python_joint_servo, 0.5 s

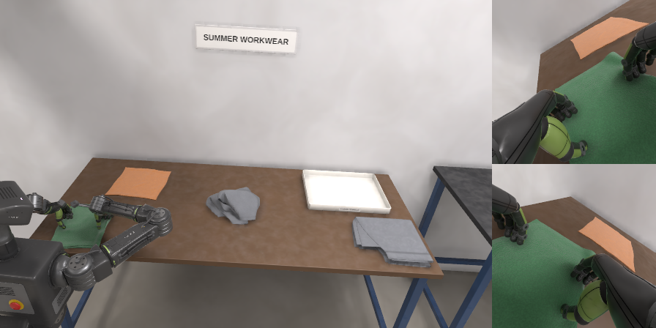R joints 97 41 -95 119 58 -66 80, 478 -67 21, 2 18 -98, 99 16 4, 51, tips 15 14 124, 21 80 125, 4 80 125, -13 80 122, -28 82 110. L joints 78 40 -74 124 49 -90 87, 461 88 19, 5 -17 -98, -100 -9 -3, 51, tips 15 -13 124, 21 -79 125, 4 -79 125, -13 -80 121, -28 -82 109. Torso joints 235. Base. Camera -759 -790 1154, 85 5 -52, 8 -100 5
right.servo_j([1.685, 0.722, -1.661, 2.076, 1.008, -1.152, 1.402])
right.gripper.move(0.051)
right.move_thumb(0.015, 0.014, 0.124)
right.move_index(0.021, 0.080, 0.125)
right.move_middle(0.004, 0.080, 0.125)
right.move_ring(-0.013, 0.080, 0.122)
right.move_little(-0.028, 0.082, 0.110)
left.servo_j([1.367, 0.703, -1.295, 2.171, 0.853, -1.563, 1.518])
left.gripper.move(0.051)
left.move_thumb(0.015, -0.013, 0.124)
left.move_index(0.021, -0.079, 0.125)
left.move_middle(0.004, -0.079, 0.125)
left.move_ring(-0.013, -0.080, 0.121)
left.move_little(-0.028, -0.082, 0.109)
torso.move(0.235)
base.move(0.000, 0.000, 0.000)

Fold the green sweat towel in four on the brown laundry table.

right.servo_j([1.683, 0.722, -1.663, 2.077, 1.006, -1.151, 1.405])
right.gripper.move(0.000)
right.move_thumb(0.019, 0.057, 0.111)
right.move_index(0.020, 0.055, 0.120)
right.move_middle(0.004, 0.065, 0.122)
right.move_ring(-0.012, 0.071, 0.122)
right.move_little(-0.028, 0.072, 0.110)
left.servo_j([1.366, 0.702, -1.295, 2.172, 0.855, -1.565, 1.519])
left.gripper.move(0.000)
left.move_thumb(0.019, -0.056, 0.112)
left.move_index(0.020, -0.054, 0.120)
left.move_middle(0.004, -0.065, 0.123)
left.move_ring(-0.012, -0.070, 0.121)
left.move_little(-0.028, -0.072, 0.109)
